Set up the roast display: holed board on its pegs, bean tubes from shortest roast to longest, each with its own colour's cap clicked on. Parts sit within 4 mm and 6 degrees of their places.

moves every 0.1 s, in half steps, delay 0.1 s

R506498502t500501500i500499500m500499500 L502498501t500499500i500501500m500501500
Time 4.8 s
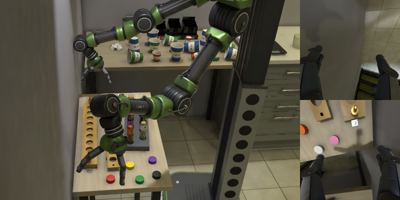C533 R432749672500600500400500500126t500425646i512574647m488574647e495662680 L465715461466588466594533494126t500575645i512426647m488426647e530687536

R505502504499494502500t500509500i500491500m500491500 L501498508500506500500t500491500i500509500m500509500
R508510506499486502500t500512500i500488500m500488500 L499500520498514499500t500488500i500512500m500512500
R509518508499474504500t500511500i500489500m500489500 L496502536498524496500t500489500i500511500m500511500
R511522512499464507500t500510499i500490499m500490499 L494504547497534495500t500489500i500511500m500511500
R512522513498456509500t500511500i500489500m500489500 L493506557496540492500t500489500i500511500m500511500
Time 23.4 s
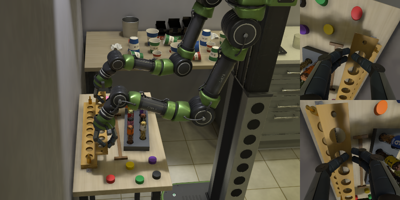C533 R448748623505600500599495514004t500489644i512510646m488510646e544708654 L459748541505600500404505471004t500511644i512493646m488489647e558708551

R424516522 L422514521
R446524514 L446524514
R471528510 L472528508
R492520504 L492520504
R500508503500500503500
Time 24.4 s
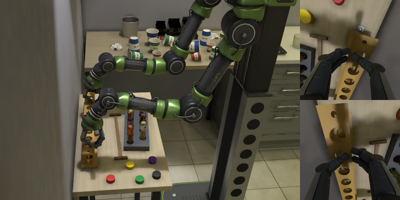C533 R435753626500600500599500513004t500489644i512510646m488510646e535706653 L446753544500600500404500471004t500511644i512492646m488489647e549705552

R503498500 L503498500
R502500501501500496500t500523488i500479490 L503502500500498497500
R500504500501500493500 L502504501501498493500
R499506502 L500508500
R500510500 L500512500
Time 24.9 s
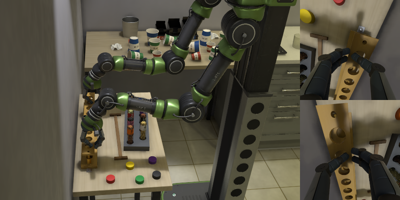C533 R435753626502600500599498513004t500489644i512510646m488510646e534705653 L446753544502600500404502471004t500511644i512493646m488489647e548705552

R502512501 L502514501
R503512500 L503512500
R503514500 L504514501t500477488m500524488
R502516501 L503518500
R500516500 L500516500
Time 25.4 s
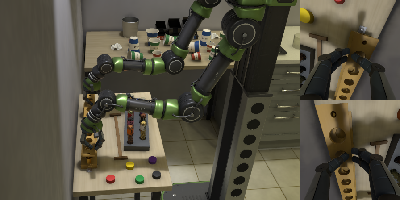C533 R435756626503600500599497513004t500490644i512510646m488510646e534705652 L446756544503600500404503471003t500511644i512492646m488489647e547705552

R502512501 L500514500
R502512501 L503512500
R502514501 L503514500i500521488
R502514501 L503514500
R502510501t500522488i500479489m500479489 L502510501
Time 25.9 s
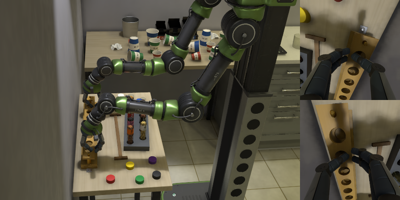C533 R435759626503600500599497513004t500490644i512510646m488510646e534705653 L446759544504600500404503471003t500511644i512492646m488489647e547705552

hold
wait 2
R500500500t500514494i500487494m500487494 L503502500t500486494i500513494m500515494
R502498501t500502499i500497499m500498499 L503498500t500498499i500503499m500503499
Rt500499500i500501500m500501500 Lt500501500i500499500m500499500
R503496500t500497500i500502500m500502500 Lt500502500i500498500m500498500
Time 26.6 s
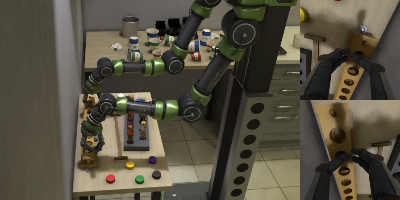C533 R435760626503600500599497513005t500490644i512511646m488511646e534705653 L446760544503600500404503471004t500512644i512492646m488488647e547705552

R503492500t500496500i500503500m500503500 L502494501t500503500i500497500m500497500
R503484500t500495500i500505499m500505499 L502486501t500505500i500493499m500495499
R503474500t500494501i500505500m500505500 L502472501t500507501i500493500
R506464500t500495501i500505500m500505500 L504460498i500494500
R514450496t500489501i500510501m500510501 L515446492500498500500t500512501i500488501m500490500
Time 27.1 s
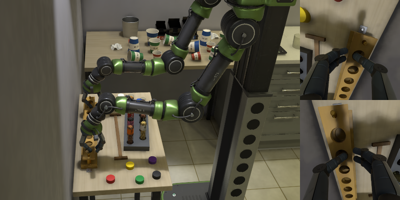C533 R435758626503600500599497513016t500484644i512516646m488516646e534705653 L445758544503600500404503471016t500517644i512486646m488483647e547705552

R528440492500502500500i500509500 L532438480500494500500t500512500i500486500m500488500
R557436485500506500500m500507500 L559434464500488500500
R585438477500510500500 L582434449500482500500t500505500i500493500
R607444470502512501500 L601438439500476500500
R618452466502514501500 L609444433500472500500
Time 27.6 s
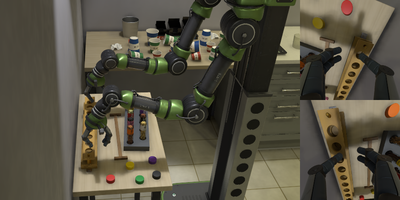C533 R442747624503600500599497511036t500473645i512526646m488526647e539707653 L453746539503600500406503465042t500531645i512471646m488471647e553707551

R621458466500516500500 L613452431499470502500
R622464467500518500500 L612456430499468502500
R622466467500518500500 L613460431499466502500
R623470466500518500500 L615460429500466500500
R625472464499516502500 L616462428500468500500
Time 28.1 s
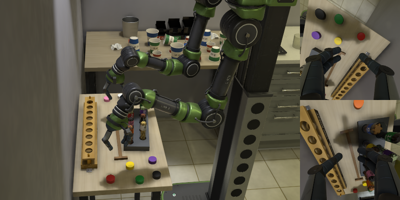C533 R467738617502600500600498500037t500473645i512526646m488526647e555711656 L476736525501600501416501446044t500531645i512470647m488470647e569711550

R626478465499516502500 L615464429500470500500
R618486469500514500500 L609468433500474500500
R607496473500512500500 L601474439498478499500
R579508481 L580484452498486499500
R551516486 L557492467498492499500
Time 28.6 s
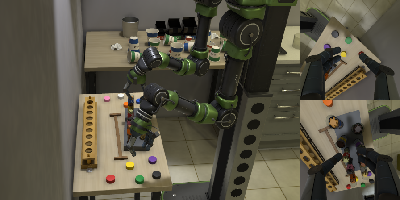C533 R491734610500600500599500489037t500473645i512526646m488526647e567712662 L498729510500600501428501430044t500531645i512470647m488470647e582712553

R526516494 L532498480
hold
L507500498
hold
hold
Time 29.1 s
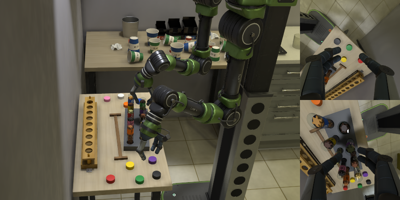C533 R497737608501600500599499487037t500473645i512526646m488526647e570712665 L506728506500600501431501428044t500531645i512470647m488470647e585712554

hold
hold
R502508504
R500520503502502501500
R502534504
R502542501t500504500i500496500m500496500
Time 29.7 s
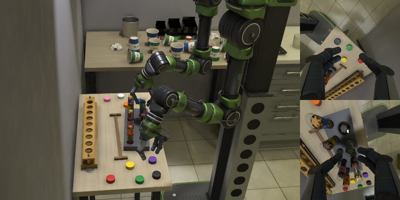C533 R498739608501600500599499487037t500473645i512526646m488526647e570712665 L506729506501600501431501428044t500531645i512470647m488470647e585712554

R502540501t500505500i500495500m500495500
R502532501t500505500
R502520501t500505500i500495500m500495500
Rt500505500i500495500m500495500
Rt500505500m500495500
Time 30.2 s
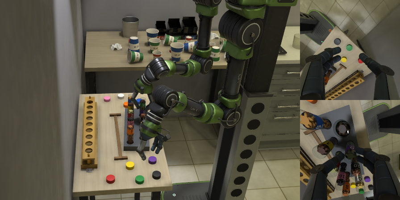C533 R497745609500600501599500486025t500478646i512521646m488521647e572712667 L506728506501600501431501428044t500531645i512470647m488470647e585712554

Rt500502500i500499500m500499500
Rt500506497i500496498m500496498
R502498501t500510496i500493497m500493497
R502486501t500512495i500491497m500491497
R503466500m500491497
R503436500
R503410500
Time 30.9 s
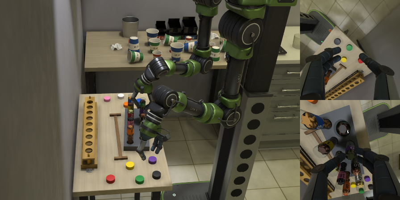C533 R497744609500600501599500486022t500481645i512520646m488519646e572712666 L506729506501600501431501428044t500531645i512470647m488470647e585712554

R498388496500498500500
R491376489
R480374478
R467382462498498499500
R451406440498496499500
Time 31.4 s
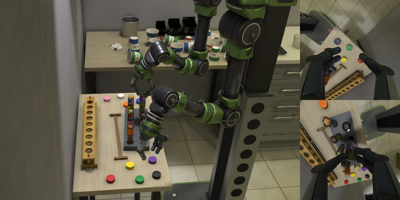C533 R496722607500600501599500487021t500481645i512520646m488519646e564712658 L506728506501600501431501428044t500531645i512470647m488470647e585712554

R434436423
R423468411500496500500
R417488403
R414502401500496500500
R414506401
